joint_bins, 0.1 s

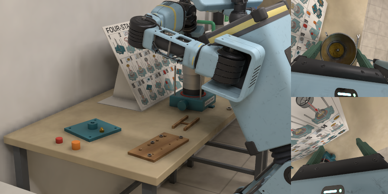R joints 139 56 -93 69 -84 108 -147, 554 -476 262, -1 0 -100, -35 -94 0, 101. L joints 132 3 -81 101 -81 64 11, 367 -180 252, 0 -54 -84, -100 0 0, 104. Torso joints 391. Base. Camera -400 1586 638, 48 -83 -30, -87 -50 0

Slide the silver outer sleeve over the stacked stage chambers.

128 128 128 128 128 128 128 235 128 128 128 128 128 128 128 218 128 128 128 128
